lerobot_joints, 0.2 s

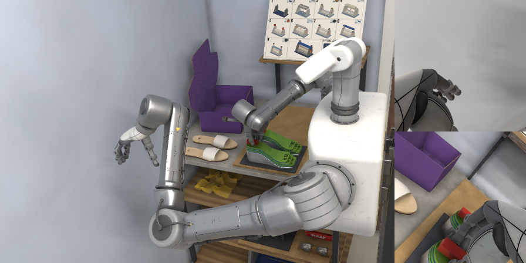R joints 30 77 -54 130 48 -111 148, 461 -477 118, -3 -2 -100, -1 -100 2, 25, tips 15 30 134, 26 72 135, 7 71 136, -11 67 131. L joints 63 18 -33 106 29 -116 57, 673 35 354, 0 0 -100, -100 0 0, 104, tips 9 10 133, 25 -112 135, 6 -113 135, -11 -113 131. Torso joints 789. Base. Camera -33 951 1119, 40 -75 -52, -91 -38 -14
{"right_j1.pos": 30.2, "right_j2.pos": 77.5, "right_j3.pos": -54.2, "right_j4.pos": 130.2, "right_j5.pos": 48.2, "right_j6.pos": -110.8, "right_j7.pos": 148.1, "right_grip.pos": 24, "right_thumb_x.pos": 15.3, "right_thumb_y.pos": 30.4, "right_thumb_z.pos": 133.8, "right_index_x.pos": 26.0, "right_index_y.pos": 71.7, "right_index_z.pos": 135.0, "right_middle_x.pos": 7.2, "right_middle_y.pos": 71.0, "right_middle_z.pos": 135.9, "right_ring_x.pos": -11.0, "right_ring_y.pos": 66.8, "right_ring_z.pos": 131.0, "left_j1.pos": 63.4, "left_j2.pos": 18.2, "left_j3.pos": -33.3, "left_j4.pos": 105.6, "left_j5.pos": 29.0, "left_j6.pos": -115.7, "left_j7.pos": 57.1, "left_grip.pos": 100, "left_thumb_x.pos": 8.8, "left_thumb_y.pos": 9.9, "left_thumb_z.pos": 133.1, "left_index_x.pos": 24.9, "left_index_y.pos": -112.5, "left_index_z.pos": 134.8, "left_middle_x.pos": 6.5, "left_middle_y.pos": -112.6, "left_middle_z.pos": 135.3, "left_ring_x.pos": -11.4, "left_ring_y.pos": -113.3, "left_ring_z.pos": 131.3, "t1.pos": 788.6, "forward.pos": 0.0, "left.pos": 0.0, "turn_left.pos": 0.0}

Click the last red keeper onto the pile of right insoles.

{"right_j1.pos": 30.2, "right_j2.pos": 77.5, "right_j3.pos": -54.2, "right_j4.pos": 130.2, "right_j5.pos": 48.3, "right_j6.pos": -110.9, "right_j7.pos": 148.1, "right_grip.pos": 30, "right_thumb_x.pos": 14.8, "right_thumb_y.pos": 27.0, "right_thumb_z.pos": 133.7, "right_index_x.pos": 25.0, "right_index_y.pos": 74.0, "right_index_z.pos": 135.0, "right_middle_x.pos": 7.2, "right_middle_y.pos": 73.9, "right_middle_z.pos": 135.5, "right_ring_x.pos": -10.9, "right_ring_y.pos": 74.3, "right_ring_z.pos": 131.0, "left_j1.pos": 63.4, "left_j2.pos": 18.2, "left_j3.pos": -33.3, "left_j4.pos": 105.6, "left_j5.pos": 28.9, "left_j6.pos": -115.7, "left_j7.pos": 57.1, "left_grip.pos": 100, "left_thumb_x.pos": 8.8, "left_thumb_y.pos": 9.9, "left_thumb_z.pos": 133.1, "left_index_x.pos": 24.9, "left_index_y.pos": -112.5, "left_index_z.pos": 134.8, "left_middle_x.pos": 6.5, "left_middle_y.pos": -112.6, "left_middle_z.pos": 135.3, "left_ring_x.pos": -11.4, "left_ring_y.pos": -113.3, "left_ring_z.pos": 131.3, "t1.pos": 788.6, "forward.pos": -0.1, "left.pos": 0.0, "turn_left.pos": 0.0}
